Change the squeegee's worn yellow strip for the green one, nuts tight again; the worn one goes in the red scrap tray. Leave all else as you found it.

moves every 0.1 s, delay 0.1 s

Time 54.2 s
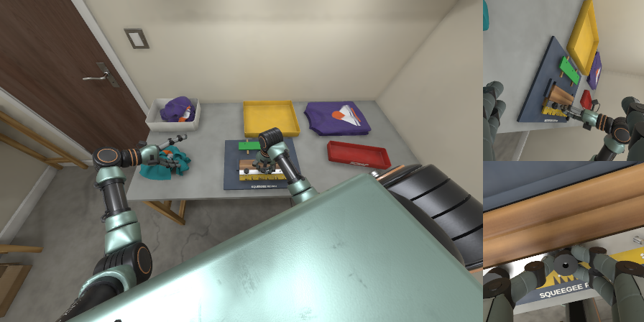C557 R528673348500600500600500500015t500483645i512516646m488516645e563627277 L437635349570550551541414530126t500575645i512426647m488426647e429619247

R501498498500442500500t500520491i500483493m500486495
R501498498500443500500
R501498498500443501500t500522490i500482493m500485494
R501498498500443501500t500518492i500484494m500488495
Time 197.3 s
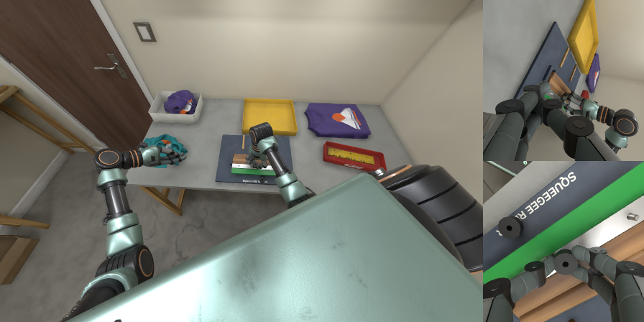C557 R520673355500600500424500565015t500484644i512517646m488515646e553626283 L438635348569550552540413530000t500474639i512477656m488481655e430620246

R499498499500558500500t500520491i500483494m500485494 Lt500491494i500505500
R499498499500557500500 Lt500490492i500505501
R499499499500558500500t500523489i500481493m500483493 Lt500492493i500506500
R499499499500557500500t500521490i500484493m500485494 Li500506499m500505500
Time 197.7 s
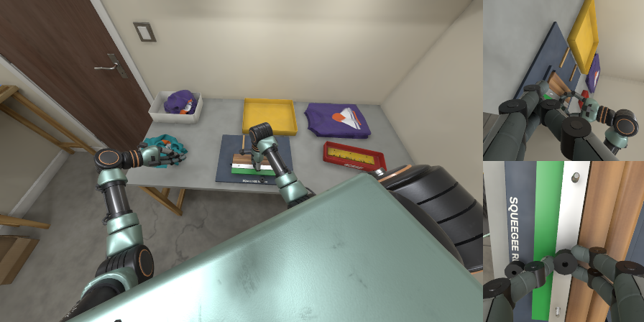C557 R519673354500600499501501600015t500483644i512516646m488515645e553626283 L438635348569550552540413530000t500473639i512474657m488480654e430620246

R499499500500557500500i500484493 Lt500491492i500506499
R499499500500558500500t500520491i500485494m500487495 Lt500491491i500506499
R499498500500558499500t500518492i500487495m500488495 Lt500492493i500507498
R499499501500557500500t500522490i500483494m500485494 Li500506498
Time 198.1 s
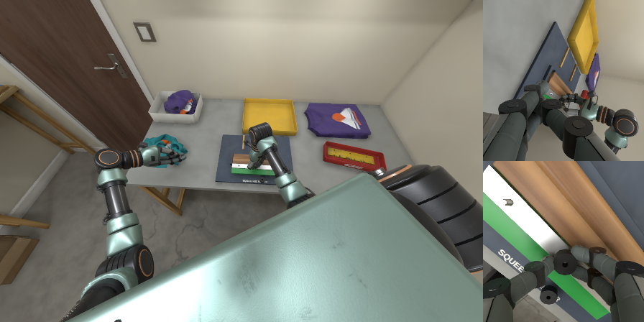C557 R519673355500600500582500557015t500483644i512516646m488515646e552626283 L438635348569550552540413530000t500474638i512476656m488480655e430620246

R500499501500557500500t500521490i500484493m500486494
R500498501501558500500 Lt500492494i500505499m500505499
R500499501500557500500t500523489i500482493m500484493
R501499501500558500500t500514494i500489496m500490496 Li500506500m500505498
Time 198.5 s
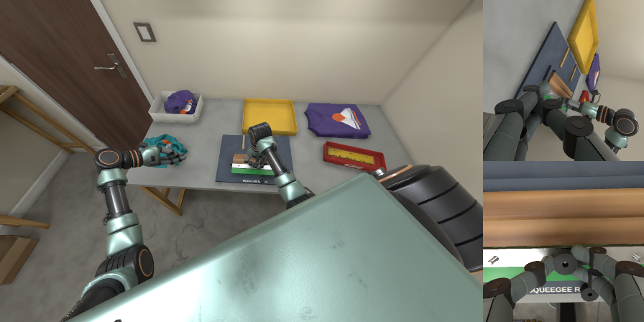C557 R519673355500600500597500475015t500484644i512516646m488515646e552626284 L438635348569550552540413530000t500473639i512477655m488480655e430620246

R501499500500557500500t500502499i500498499m500498499
R501499500500551500500t500499500i500501500m500501500 Lt500494496i500506500
R501499500500529500500t500497500i500502500m500502500 Li500506500
R501499499500509500500t500497500i500503500m500503500 Lt500493494
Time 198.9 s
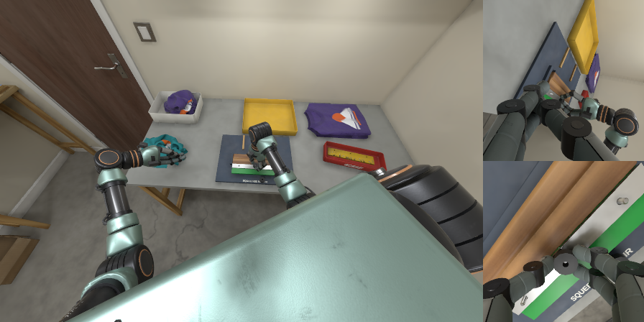C557 R519673355500600500560500420019t500482645i512519646m488518646e552626284 L438635348569550552540413530000t500473639i512475656m488481654e430620246

Rt500497500 Lt500494494i500506499m500505500
Ri500503500m500502500
Rm500502500 Lt500493493i500507498m500505500
Rt500498500m500502500 Lt500493494i500506499
Rm500502500 Li500505499
Rt500498501 Lt500494495i500505499
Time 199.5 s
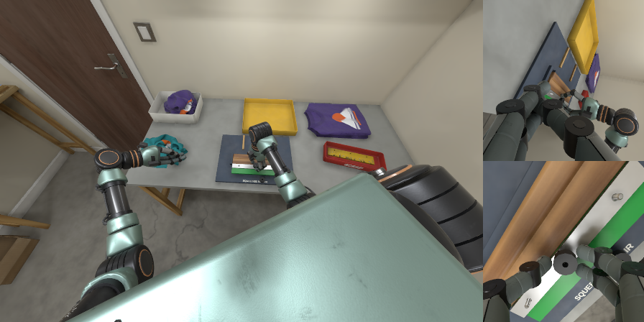C557 R519673355500600500559500419027t500477645i512522646m488522646e552626284 L438635348569550552540413530000t500474639i512477656m488481655e430620246

Rm500501501 Lm500505499
Ri500501500
Lt500491493m500505498
Lt500493495i500505500
R500499499500483500500 Lt500493495
R500499498500460500500 Lt500494496i500506500
R500499498501446500500 Lt500493495i500506500
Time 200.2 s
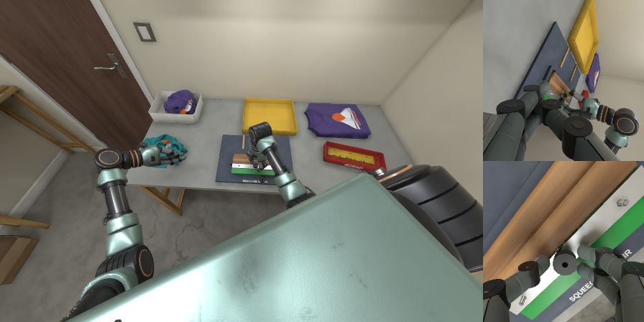C557 R519673355500600500580500439029t500476646i512523647m488523647e552626284 L438635348569550552540413530000t500473639i512476656m488481654e430620246

R500499498501444500500 Lt500494495m500504500
R500499498500444500500 Lt500494494i500506499
R500499498500442500500 Lt500495494m500505500
R500499498500442500500 Lt500493493i500507498m500505500
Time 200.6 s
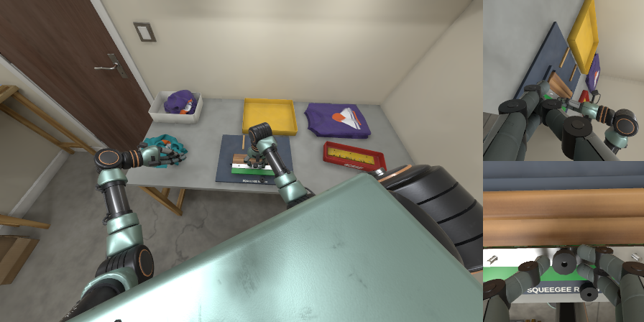C557 R519673355500600500600500508029t500476646i512523647m488523647e552626283 L438635348569550552540413530000t500474639i512476656m488481654e430620246

R500499498500442500500 Li500505499
R501499498500442500500 Lt500493494i500505499
R501499499500442500500 Lt500493495
R501499499500443500500 Lm500505499
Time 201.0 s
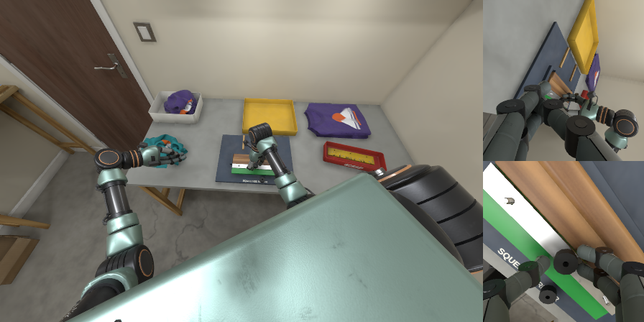C557 R519673354500600500550500586029t500476646i512523647m488523647e552626283 L438635348569550552540413530000t500474639i512477656m488481655e430620246

R501499499500442500500
R502499499500442500500 Li500505500m500505498
R502499499500442500500 Lt500494495
R501499499500443500500 Lt500492494i500505500
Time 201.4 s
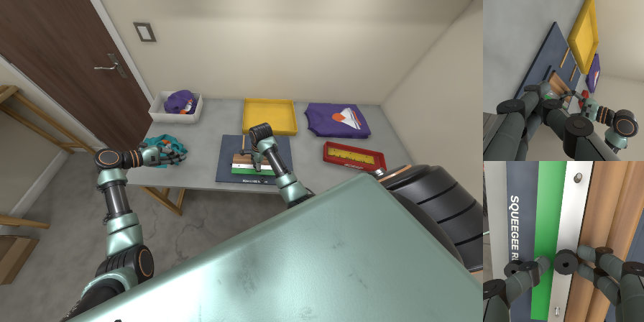C557 R519673354500600500468500595029t500476646i512523647m488523647e553626283 L438635348569550552540413530000t500474639i512476656m488481654e430620246

R501499500500442500500 Lm500504499
R501499500500442500500 Lt500490491m500504500
R501499500500442500500 Lt500492493i500507499
R501499500500442500500 Lt500492493i500506499
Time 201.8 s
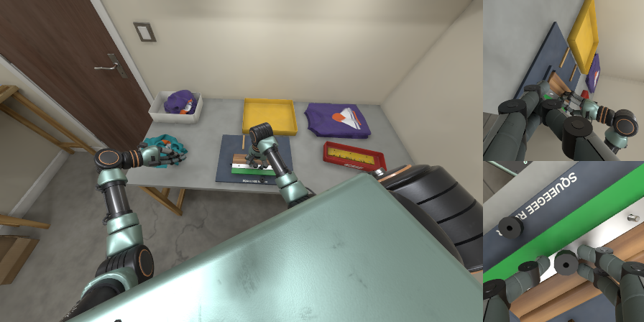C557 R520673355500600500412500548029t500476646i512523647m488523647e553626283 L438635348569550552540413530000t500473639i512476656m488480654e430620246

R500499500500442500500 Lt500490491
R500499500500443500500 Lt500492493i500505499m500505499
R500499500500443500500 Lt500492494i500505498
R500499500500443500500 Lm500505498
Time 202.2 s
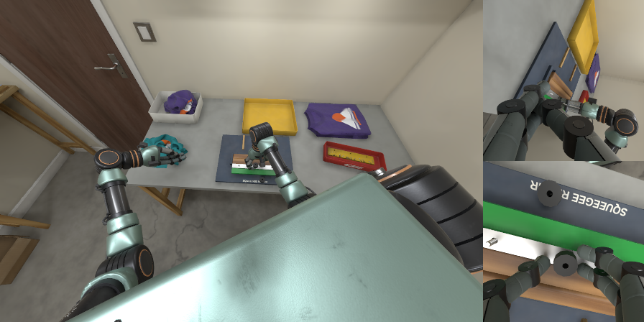C557 R520673355500600500411500455029t500476646i512523647m488523647e553626284 L438635348569550552540413530000t500473639i512476656m488481655e430620246

R499499500501443500500 Li500505498
R499499500501442500500 Li500506499
R499499499500443500500t500505500i500495500m500494500 Lt500495496i500506500
R499499499500443500500 Lt500494495
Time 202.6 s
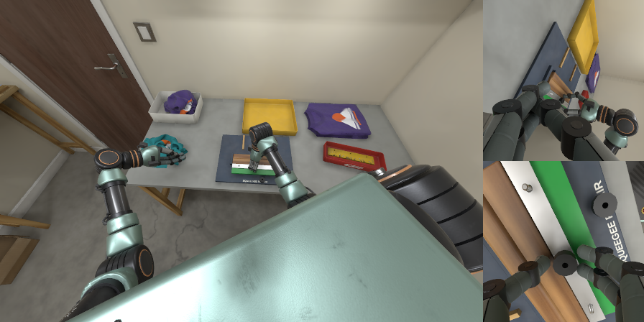C557 R519673355500600500476500403027t500477646i512522647m488521647e552626284 L438635348569550552540413530000t500473638i512476655m488480654e430620246

R500499499500454500500t500505500i500495500m500494500 Lt500494496i500506500
R500499499500475500500t500501500i500499500m500499500
Rt500512495i500492497m500491496 Lt500494496
Rt500523489i500484493m500482492 Lt500495495
